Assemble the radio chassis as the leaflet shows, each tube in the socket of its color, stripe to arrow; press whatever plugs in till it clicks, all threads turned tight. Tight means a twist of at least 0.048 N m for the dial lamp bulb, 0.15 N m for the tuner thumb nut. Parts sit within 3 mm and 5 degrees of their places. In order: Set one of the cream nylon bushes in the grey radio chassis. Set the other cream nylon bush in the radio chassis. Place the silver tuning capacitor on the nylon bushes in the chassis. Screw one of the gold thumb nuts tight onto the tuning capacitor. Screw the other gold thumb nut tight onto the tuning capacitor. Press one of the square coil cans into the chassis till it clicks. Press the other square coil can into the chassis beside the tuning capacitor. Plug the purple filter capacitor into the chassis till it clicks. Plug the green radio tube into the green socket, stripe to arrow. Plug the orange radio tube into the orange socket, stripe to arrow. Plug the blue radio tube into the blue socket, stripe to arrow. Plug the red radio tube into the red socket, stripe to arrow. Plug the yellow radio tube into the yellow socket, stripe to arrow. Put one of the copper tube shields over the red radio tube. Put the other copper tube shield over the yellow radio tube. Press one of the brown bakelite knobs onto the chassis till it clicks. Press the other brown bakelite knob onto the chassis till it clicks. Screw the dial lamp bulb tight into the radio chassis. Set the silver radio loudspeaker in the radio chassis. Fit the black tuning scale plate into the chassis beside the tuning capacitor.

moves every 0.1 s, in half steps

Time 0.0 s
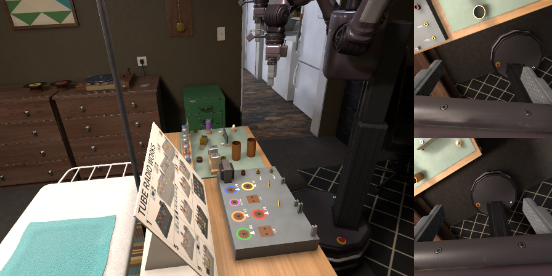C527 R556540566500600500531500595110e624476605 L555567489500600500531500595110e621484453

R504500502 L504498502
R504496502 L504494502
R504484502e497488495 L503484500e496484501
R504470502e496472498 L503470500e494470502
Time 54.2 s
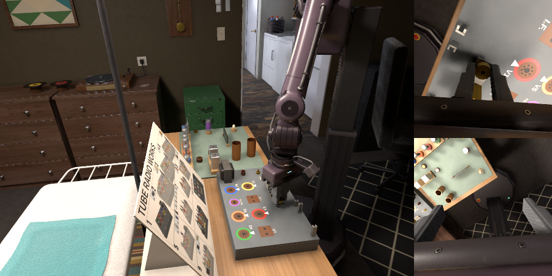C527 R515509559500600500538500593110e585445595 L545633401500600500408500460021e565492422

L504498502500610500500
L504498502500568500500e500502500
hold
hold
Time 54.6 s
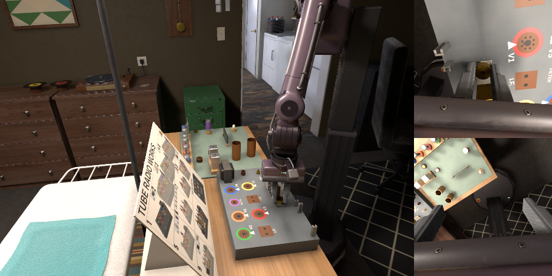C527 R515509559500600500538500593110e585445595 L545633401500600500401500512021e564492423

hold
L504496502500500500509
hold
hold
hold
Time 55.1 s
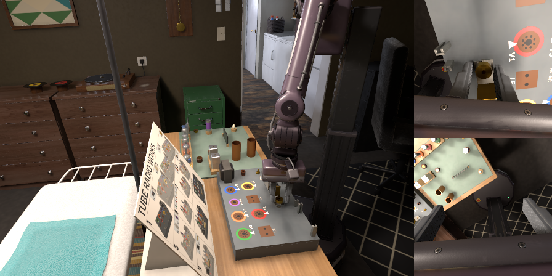C527 R515509559500600500538500593110e585445595 L545633401500600500401500512030e564492423

L503498500500496500500
L500498500500484500500
L500498500500466500500
L502498499500432500500
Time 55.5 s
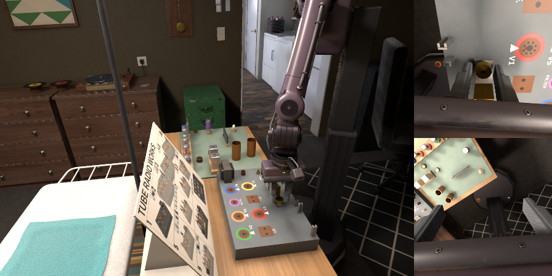C527 R515509559500600500538500593110e585445594 L545633401500600500400500492030e564492423

L503498500500400500500
L502498503498388501500
L504498502498386501500
L503498500500384500500
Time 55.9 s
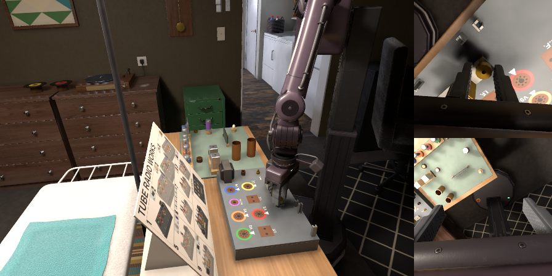C527 R515509559500600500538500593110e585445595 L545633401500600500440500420030e566493422

L503498500500384500500e515510494
L503498500500386500500
L501498502500386500500
L503498500500386500500
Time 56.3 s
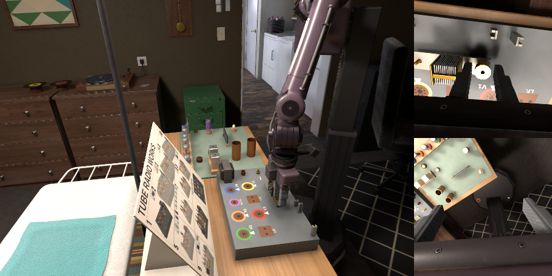C527 R515509559500600500538500593110e585446594 L545633401500600500524500403030e569493421

L501498502500384500500
L502498503500384500500e514510495
L504498502499386498500
L503498500499386498500
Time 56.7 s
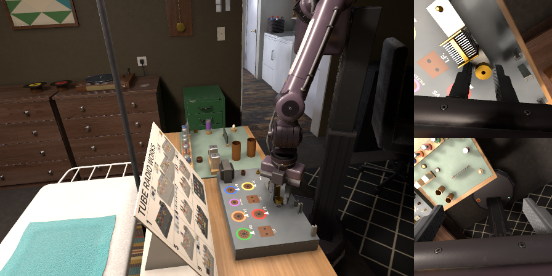C527 R515509559500600500538500593110e585446594 L545633401500600500590500456030e572495420

L503498500500386500500
L501498502498386501500e517510496
L503498500500386500500
L503498500500384500500
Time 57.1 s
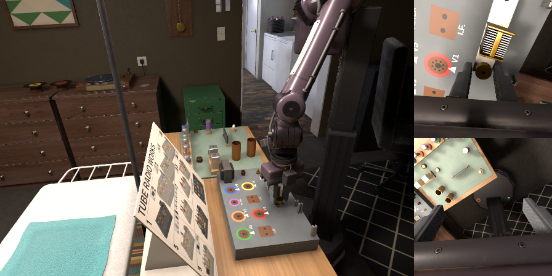C527 R515509559500600500538500593110e585446594 L545633401500600500591500541030e576496419

L504498499499384498500e521518495
L501498502500386500500
L502498503500386500500
L504498499500386500500
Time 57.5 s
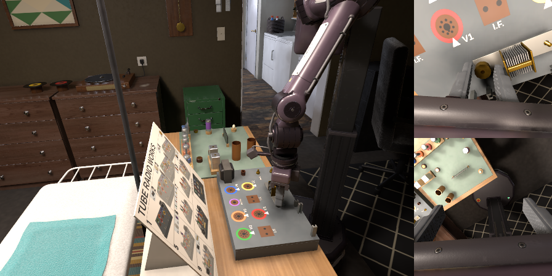C527 R515509559500600500538500593110e585446594 L545633401500600500526500597030e581499418

L501498502498386501500
L501498502500386500500e525524497
L503496500500384500500
L503496500500384500500
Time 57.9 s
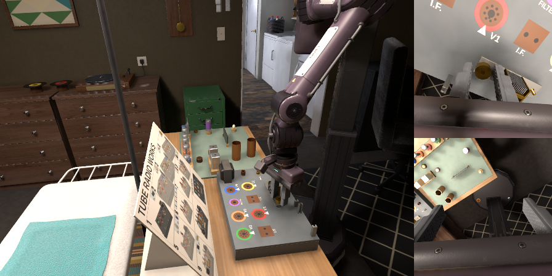C527 R515509559500600500538500593110e585445595 L545633401500600500442500582030e588503418

L504498502500386500500
L501498502500386500500e530532504
L501498502500394500488
L503498500500434500500
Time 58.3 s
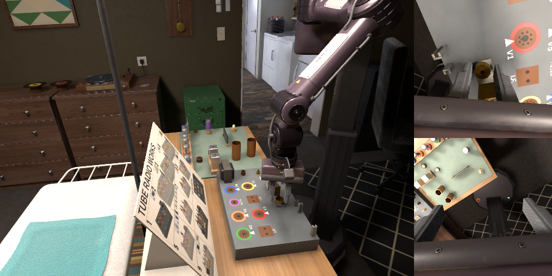C527 R515509559500600500538500593110e585446594 L545633401500600500401500515030e595509418

L503498500500478500500
hold
hold
hold
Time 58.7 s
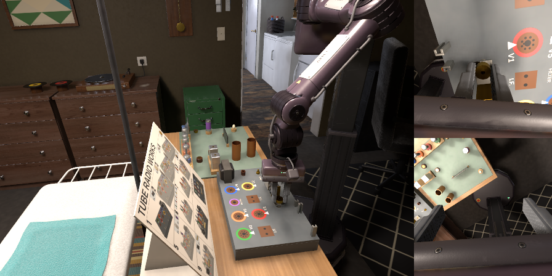C527 R515509559500600500538500593110e585446594 L545633401500600500401500511021e595510418

L501498502500508500500
L501498502500550500500
L501498502500594500500
L503498500500614500500
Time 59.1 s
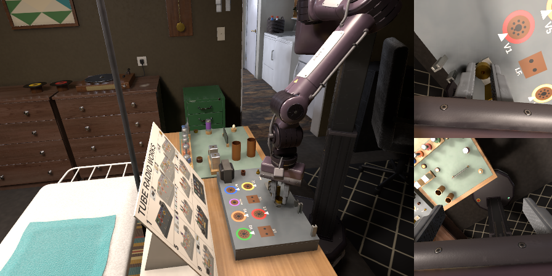C527 R515509559500600500538500593110e585446594 L545633401500600500417500556021e592507418

L503498500500618500500e467476499
L504498502500618500500
L504498502500618500500
L504498502500616500500
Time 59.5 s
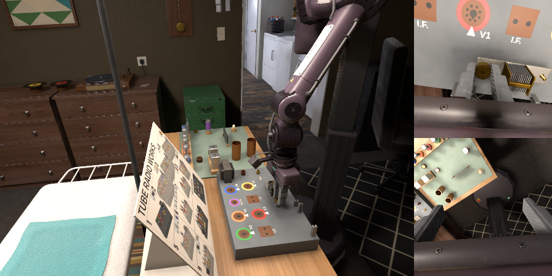C527 R515509559500600500538500593110e585445594 L545633401500600500493500600021e585501418

L504498502500616500500
L503498500500618500500e475490503
L503498500500618500500
L503498500500616500500
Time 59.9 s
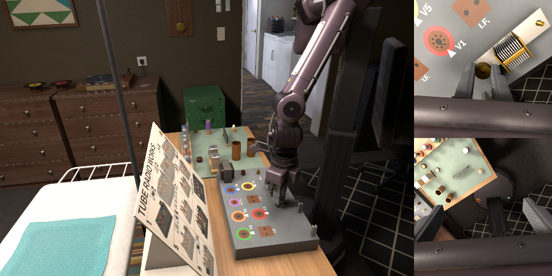C527 R515509559500600500538500593110e585446594 L545633401500600500573500568021e579498419

L503498500500618500500
L503498500500618500500
L503498500500616500500
L503498500500616500500e485496503
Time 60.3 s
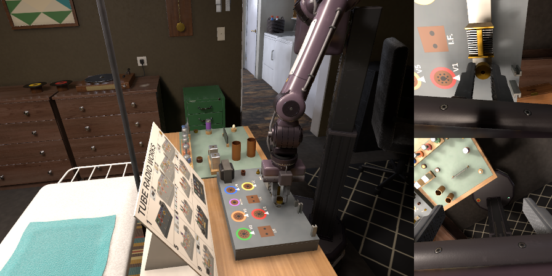C527 R515509559500600500538500593110e585446594 L545633401500600500600500497021e574495420

L503498500500618500500
L503498500500618500500
L503498500500618500500
L503498500500616500500
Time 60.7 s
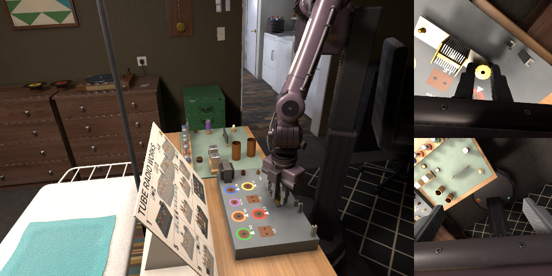C527 R515509559500600500538500593110e585445594 L545633401500600500550500413021e570494421

L503498500500616500500
L503498500500618500500e490502503
L503498500500618500500
L501498502500616500500
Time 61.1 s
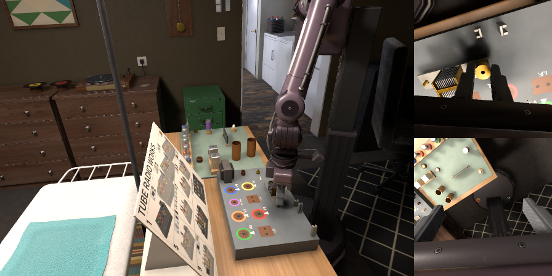C527 R515509559500600500538500593110e585446594 L545633401500600500464500407021e568493421

L501498502500618500500
L502498503500618500500
L502498503500618500500
L504498502502618499500e490502503
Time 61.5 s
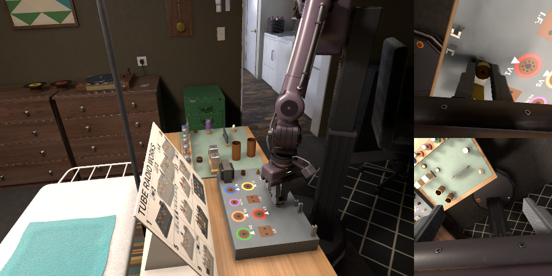C527 R515509559500600500538500593110e585446594 L545633401500600499404500470021e564492423

L504498502502608499500
L504498502500566500500
L504498502500524500500
hold
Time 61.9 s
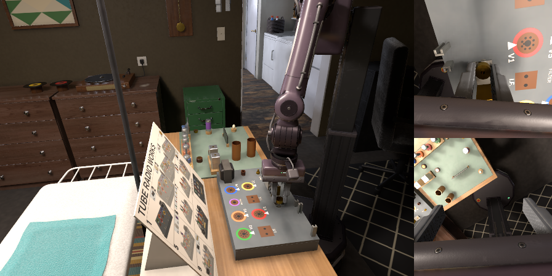C527 R515509559500600500538500593110e585445595 L545633401500600500401500512021e563492423

hold
L504498502500498500509
hold
hold
hold
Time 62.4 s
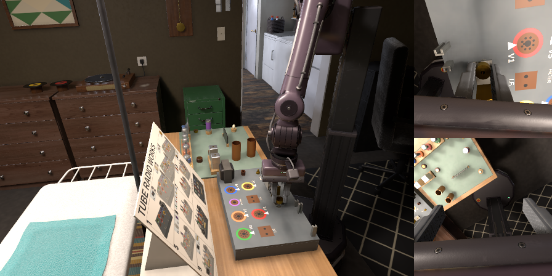C527 R515509559500600500538500593110e585445595 L545633401500600500401500511021e563492423

hold
hold
L503498500500498500500
L501498502500486500500
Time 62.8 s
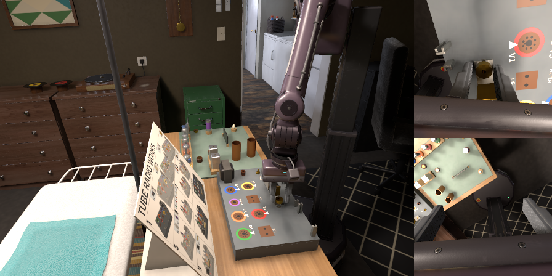C527 R515509559500600500538500593110e585445595 L545633401500600500400500509030e563492423

L501498502500466500500
L503498500500432500500
L503498500500402500500e514506495
L503496500498388501500
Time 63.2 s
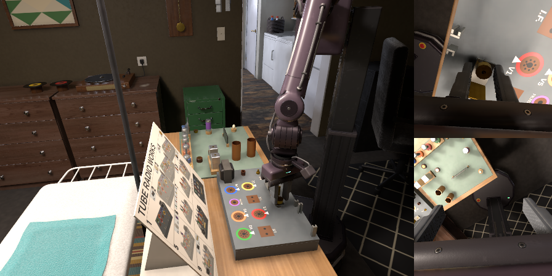C527 R515510559500600500538500593110e585446594 L545634401501600500412501452030e565493422

L501496502498386501500
L503498500500386500500
L503498500500386500500
L503498500500386500500
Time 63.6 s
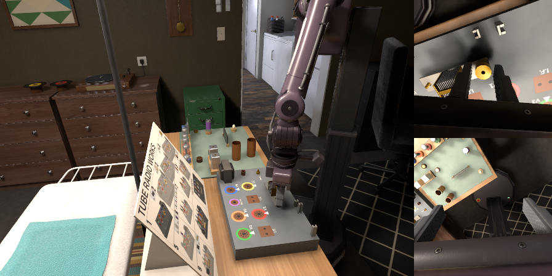C527 R515509559500600500538500593110e585446594 L545633401500600500480500402030e567493422

L501498502498386501500e514506495
L501498502498386501500
L502498503500386500500
L504498499500386500500
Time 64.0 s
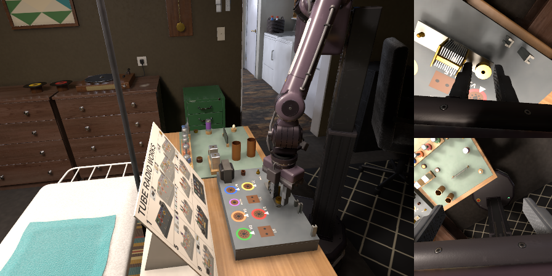C527 R515509559500600500538500593110e585446594 L545633401500600500562500422030e570494421

L503498500500386500500e514510495
L501498502500386500500
L501498502500386500500
L503498500500386500500e517510496
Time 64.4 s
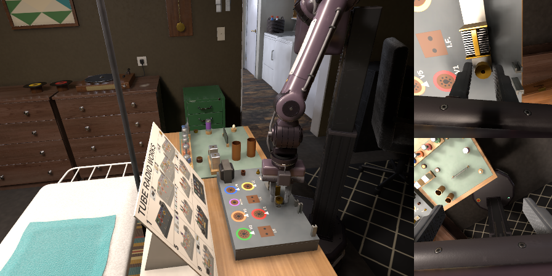C527 R515509559500600500538500593110e585445594 L545633401500600500600500498030e574495420

L503498500500386500500
L504498502499386498500
L504498502499386498500e515512497
L501498502500386500500
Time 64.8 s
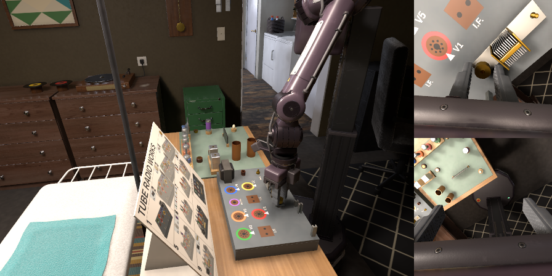C527 R515510559500600500538500593110e585446594 L545633401500600500566500575030e578497419

L501498502500386500500e524520495
L503498500500386500500
L503498500498386501500
L503498500500386500500
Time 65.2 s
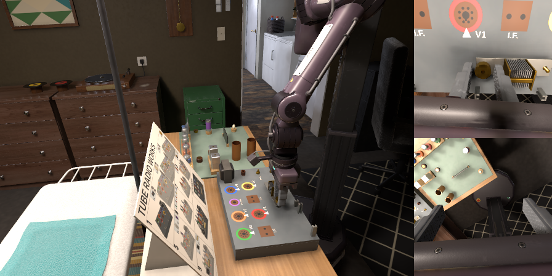C527 R515509559500600500538500593110e585446594 L545633401500600500496500600030e584500418

L503498500500386500500
L503498500500386500500e526528499
L501496502500388500500
L503496500500386500500
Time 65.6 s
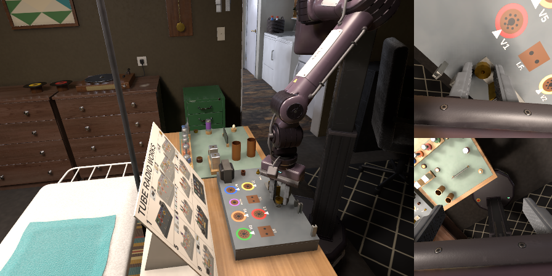C527 R515509559500600500538500593110e585446594 L545633401500600500415500552030e591505418

L503498500500394500488
L504498502500434500500
hold
L501498502
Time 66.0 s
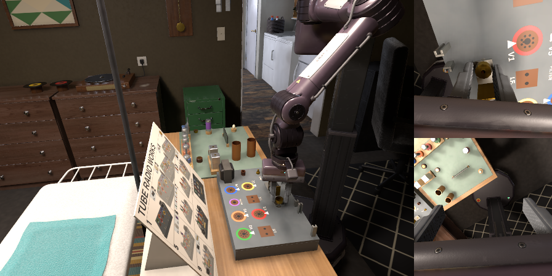C527 R515509559500600500538500593110e585446594 L545633401500600500401500515021e594509418

hold
L503498500500500500500
L503498500500508500500
L503498500500550500500e484492499
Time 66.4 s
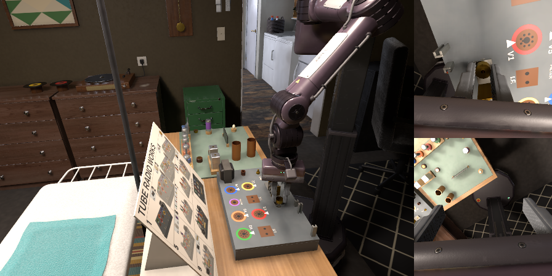C527 R515509559500600500538500593110e585446594 L545633401500600500402500522021e594509418

L503498500500594500500
L503498500500612500500
L503498500500616500500
L503498500500616500500
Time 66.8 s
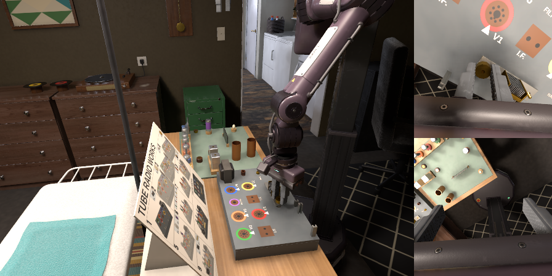C527 R515510559500600500538500593110e585446594 L545633401500600500452500588021e587503418

L503498500500618500500e467484502
L503498500500618500500
L503498500500616500500
L503498500500616500500
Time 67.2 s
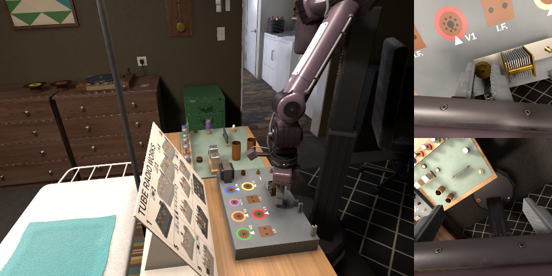C527 R515509559500600500538500593110e585446594 L545633401500600500539500592021e581499418

L503498500500616500500e475494503
L503498500500616500500
L503498500500618500500
L503498500500618500500
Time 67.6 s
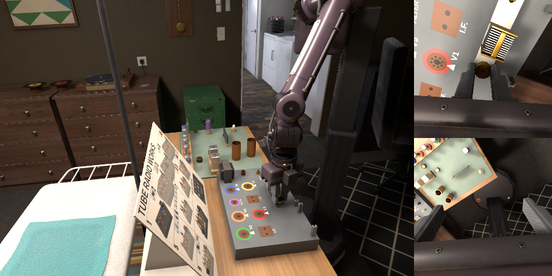C527 R515509559500600500538500593110e585446594 L545633401500600500596500527021e576496419

L503498500500616500500
L503498500500616500500e481498504
L503498500500616500500
L503498500500618500500
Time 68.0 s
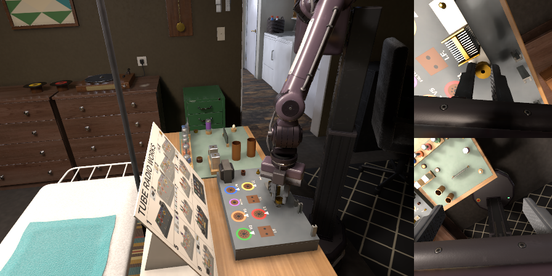C527 R515509559500600500538500593110e585446594 L545633401500600500582500442021e572494420

L503498500500618500500
L503498500500616500500e485500503
L503498500500616500500
L504498502500618500500
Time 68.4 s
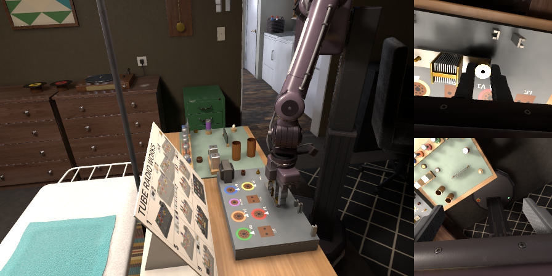C527 R515509559500600500538500593110e585446594 L545633401500600500518500402021e569493421

L504498502500618500500
L504498502502616499500e490502503
L504498502502616499500
L504498502500618500500
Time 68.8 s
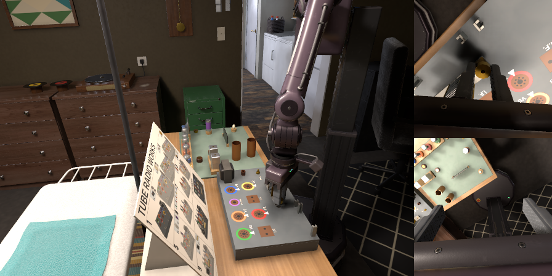C527 R515509559500600500538500593110e585446594 L545633401500600500426500433021e566493422

L504498502500618500500
L504498502502616499500
L504498502502608499500
L504498502500568500500
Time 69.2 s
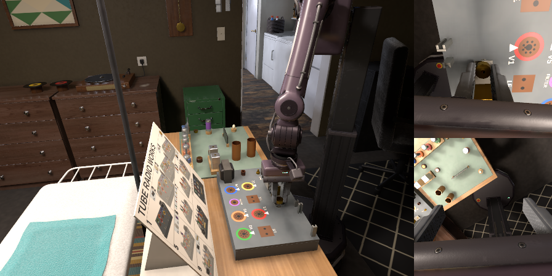C527 R515509559500600500538500593110e585446594 L545633401500600500400500508021e563492423

L504498502500524500500
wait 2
L504498502500500500510
L504498502500500500509
hold
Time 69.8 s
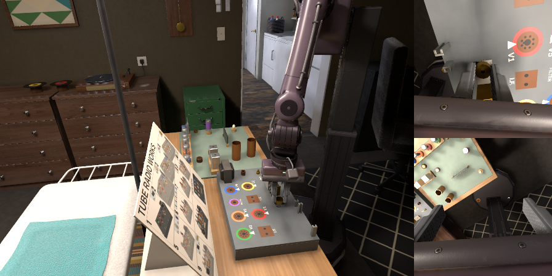C527 R515509559500600500538500593110e585445595 L545633401500600500401500513021e563492423

hold
hold
hold
L500498500500490500500
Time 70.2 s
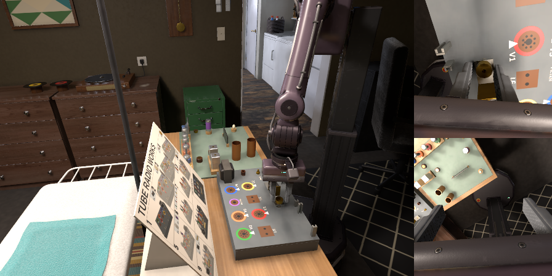C527 R515509559500600500538500593110e585446594 L545633401500600500401500512030e563492423

L500498500500476500500e509506496
L503498500500450500500
L503498500500416500500
L503498500500394500500
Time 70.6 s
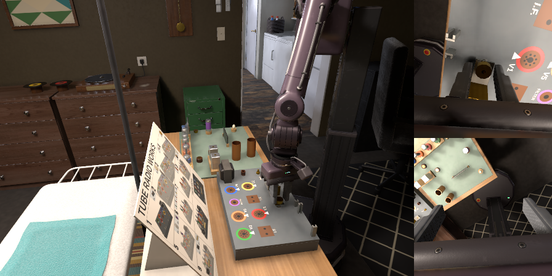C527 R515509559500600500538500593110e585446594 L545633401500600500407501463030e565493422

L501498502498386501500
L503498500498386501500
L503498500500386500500
L503498500500386500500e514506495
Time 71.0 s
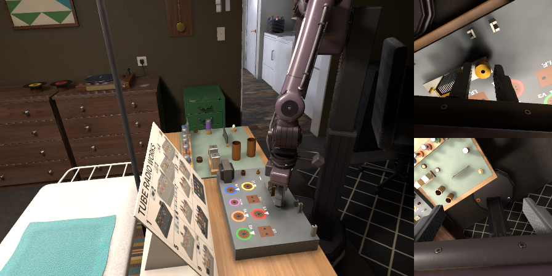C527 R515509559500600500538500593110e585446594 L545633401500600500468500405030e566493422

L504498502500386500500
L502498503500386500500
L504498502499386498500
L501498502498386501500e514510495
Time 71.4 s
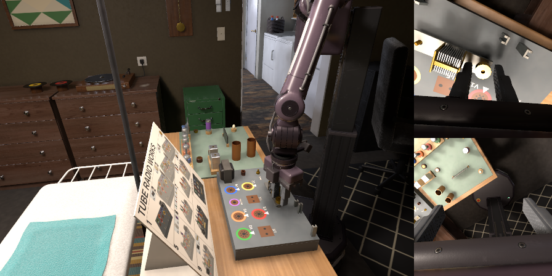C527 R515509559500600500538500593110e585446594 L545633401500600500552500415030e569494421

L503498500500386500500
L503498500500386500500
L503498500499386498500
L501498502500386500500e518512494
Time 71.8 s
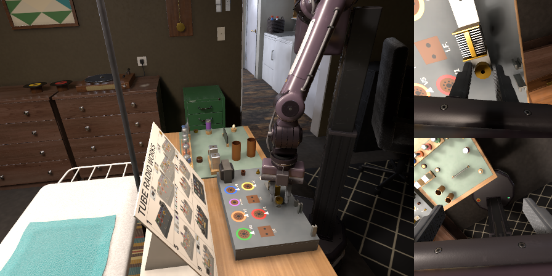C527 R515509559500600500538500593110e585446594 L545633401500600500599500485030e573495420

L503498500498386501500
L503498500500386500500
L504498502500386500500
L501496502500386500500
